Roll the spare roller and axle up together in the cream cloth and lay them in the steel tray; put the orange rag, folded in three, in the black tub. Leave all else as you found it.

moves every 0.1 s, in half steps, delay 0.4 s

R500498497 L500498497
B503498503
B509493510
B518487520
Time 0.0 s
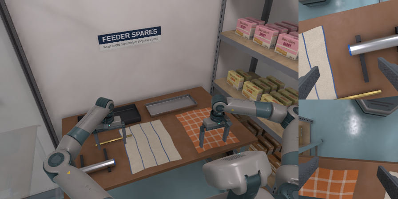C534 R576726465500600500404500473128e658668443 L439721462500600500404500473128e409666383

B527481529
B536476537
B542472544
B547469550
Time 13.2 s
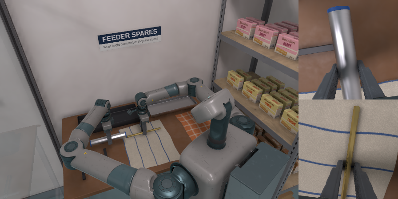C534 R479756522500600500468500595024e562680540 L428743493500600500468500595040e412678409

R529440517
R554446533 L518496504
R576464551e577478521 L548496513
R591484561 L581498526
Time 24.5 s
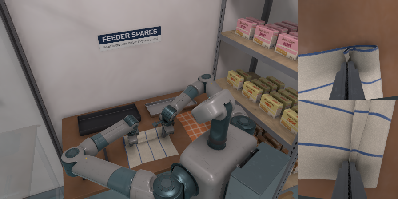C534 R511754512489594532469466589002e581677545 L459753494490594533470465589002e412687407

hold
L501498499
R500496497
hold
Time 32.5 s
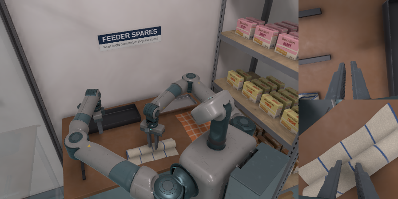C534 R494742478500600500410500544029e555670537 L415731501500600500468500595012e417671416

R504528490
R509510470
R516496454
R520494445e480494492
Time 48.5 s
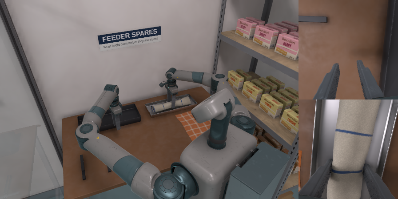C534 R530751594500600500466500594066e601678547 L441732513500600500449500586038e426670429

R477474455500462500500 L617500549500472500500
R475484454500460500500 L610500545500474500500
R475486454500460500500 L594498538501478499500
R474486452499460499500 L558498523
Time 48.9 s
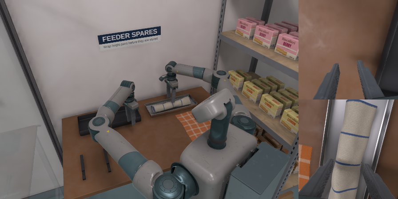C534 R528738592499600500460500592066e601672547 L463732523500600500434500575038e438671441

R474488452499460499500 L526498508503494500500
R477488458500464500500
R481490465500472500500 L500498497
R491492478500484500500
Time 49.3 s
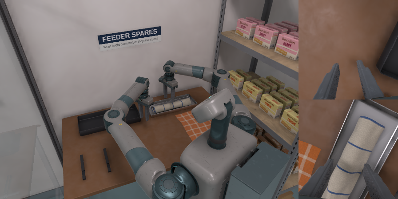C534 R524734585499600500439499580066e601671547 L483732532500600499423500563038e453670452

R497496489
hold
hold
hold
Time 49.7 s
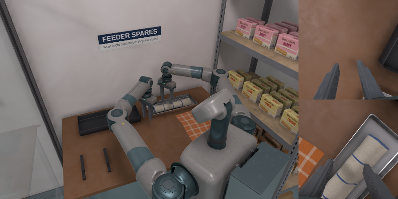C534 R520733578500600500424500565066e600670547 L486733533500600500421500561038e455670453

hold
hold
L500498494
hold
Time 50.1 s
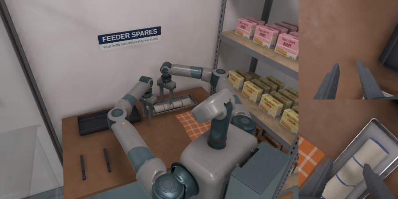C534 R519732576500600500421500561066e599670547 L486733533500600500421500561038e455670454

hold
L499496496
hold
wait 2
B500501497
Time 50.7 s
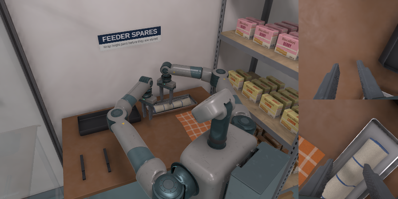C534 R519732576500600500421500561066e599670547 L486733533500600500421500561038e455670453

B500505488
B501510475
B502515462
B503520451
B503524441
B503526434
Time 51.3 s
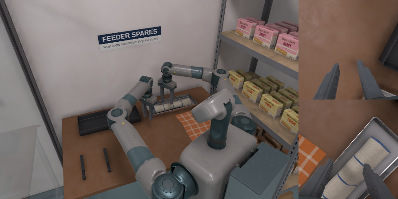C534 R522733577500600500422500563066e601670545 L488732534500600500422500563038e455670454

B504528429
B504529426
B504529426
B504528429
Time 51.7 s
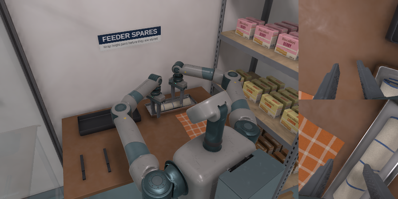C534 R542732576500600500432500573066e617670534 L503732539500600500432500573038e459670465

B504527434
B503524441
B502519451
B502515462
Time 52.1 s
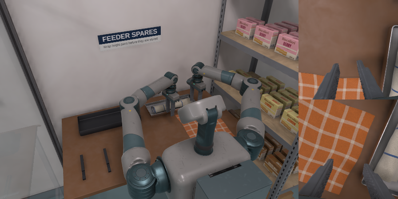C534 R574732570500600500450500587066e637670512 L527732542500600500450500586038e468670480

B501510474
B500505487
hold
hold
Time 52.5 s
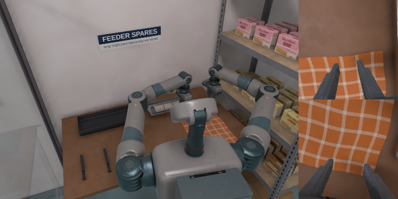C534 R598732560500600500466500594066e650670492 L546732541500600500466500594038e478670491

R499518496500500500472 L500520497
R501544496 L500544497
R503572494 L501572499
R503586497 L503584500500502500500
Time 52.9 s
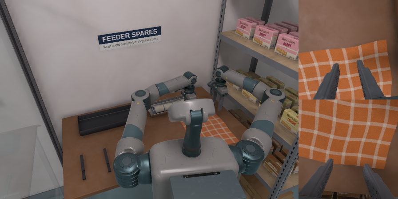C534 R604732556500600500471500596066e652670486 L552732540500600500471500596038e481670493

R501584496501502499500 L501586499
R499572496 L500574497
R499554496 L499554496
R499538496500500500500 L499538496e507522498
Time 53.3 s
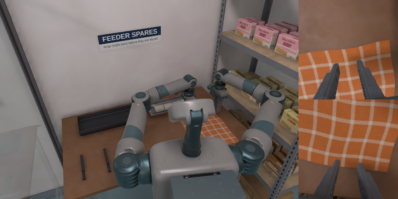C534 R605739556500600500471500596038e653674486 L552739540500600500471500596038e480675494

R499520499 L499520499e506512497
Le507504498
hold
hold
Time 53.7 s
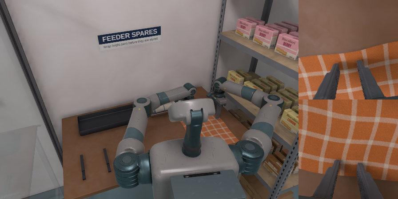C534 R605754556500600500472500596038e653680486 L553754540500600500472500596038e481684493

hold
R497500497500500500494 L499502499500500500494
hold
R499500499500500500494 L497502497500500500494
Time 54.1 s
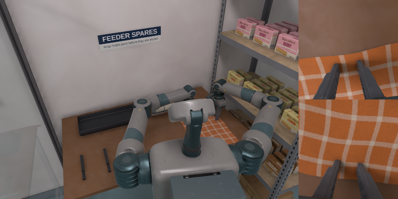C534 R605756556500600500472500596037e653682486 L553756540500600500472500596038e481684493

hold
R500500497500500500494 L497502497501500499494
hold
R500500497500500500494 L499502499500500500494
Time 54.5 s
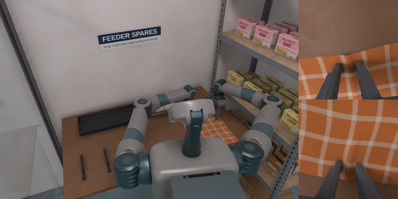C534 R605756556500600500472500596032e653682486 L553756540500600500472500596033e482684493

hold
R499500499500500500494 L499502499500500500494
hold
R499500499500500500497 L497502497500500500497
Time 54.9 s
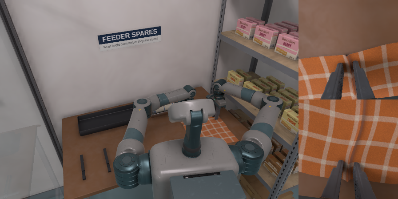C534 R605756556500600500472500596022e653682486 L553756540500600500472500596021e481684493

hold
R499500496500500500497 L499502496500500500497
hold
hold
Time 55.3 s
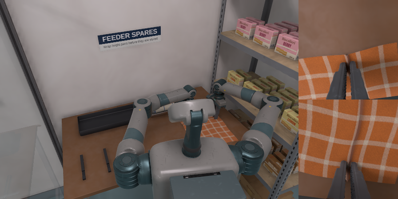C534 R605756556500600500472500596010e653682486 L553756540500600500472500596009e481684493

L497502497499500499504
hold
R499500499499500499504
hold
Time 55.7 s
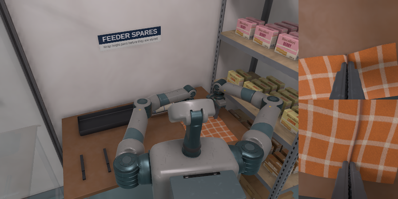C534 R605756556500600500472500596002e653682486 L553756540500600500472500596002e481684493

hold
hold
hold
L499500496
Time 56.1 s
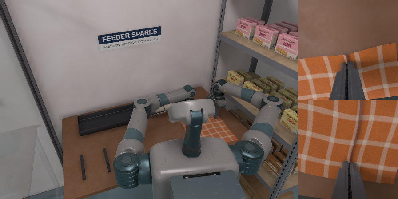C534 R605756556500600500472500596002e653682486 L553756540500600500472500596002e481684493

R500494497 L499496496
R500488497 L499488496
R500478494 L499478496
R498470493 L500470494
R498476493 L500476494
R499486496
L497496497
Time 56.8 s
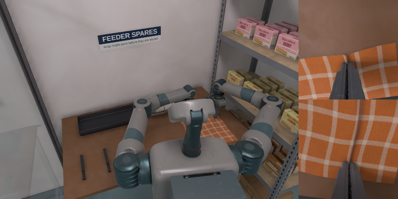C534 R605756556500600500472500596002e653681486 L553756540500600499472501596002e481684493

hold
hold
hold
hold
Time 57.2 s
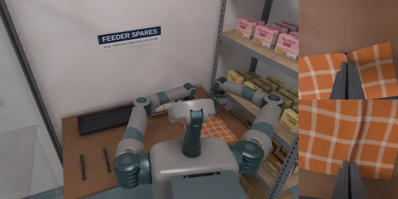C534 R605752555500600500472500596002e654680485 L553752540500600500472500596002e481682494

hold
R500498497
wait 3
R499470496503500500500 L499470496503500500500
R500438494504500501500 L500440494504500501500
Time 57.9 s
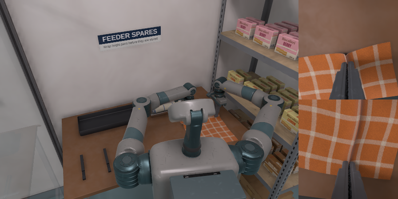C534 R605752555500600500472500596002e654680485 L553752540500600499472501596002e481682494

R501404490506500503500 L500406492507500501500
R501386487506500503500e513450487 L501388487509500503500e504432499
R503378486509500503500e515444484 L501378484509500503500e503420494
R503376483510500501500 L501374482510500504500
R504376479511500503500 L502376477510500504500
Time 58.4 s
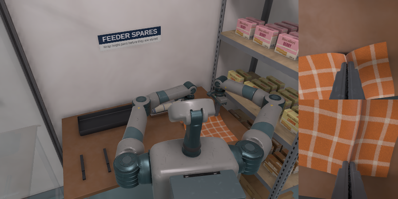C534 R605748555500600501472499596002e655678485 L553748540500600501472499596002e480680494

R502376475511500503500 L501378476510500504500
R493380473511500503500 L493382476511500503500
R478388473511502503500 L478388479511502503500
R452404478510504504500 L452404487511504503500e462442488
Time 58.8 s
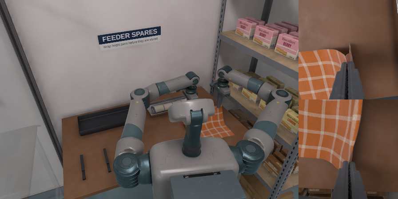C534 R606727553498600506472493596002e658668481 L554727538498600507472493596002e479666493

R428422483509508503500 L428424494509506503500e440454490
R409446487506508500500 L408448503506508503500e422472491
R401464490503508500500 L398466507503508500500e415488493
R399476492503508500500 L397476509501508501500
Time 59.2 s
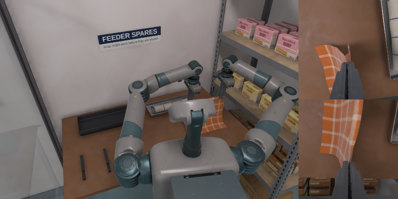C534 R605705549496599514472485595002e661660477 L553705534497599514473486595002e478653491

R401478493504510501500 L400478509501508501500
R401478493504510501500e437474534 L400478509503510503500
R402478492504508501500 L400478509504510501500
R401478493504508501500 L398478510503510500500
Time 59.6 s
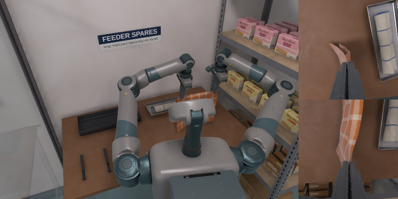C534 R591694547496598518477481596002e654654481 L538694534496598519477481595002e464646489

R401480493504508501500 L397480509503508500500
R401480493504510501500 L398480510503508500500
R401480493504510501500 L398480510503508503500e425502471
R402478492504508501500 L398480510503510503500e429500470
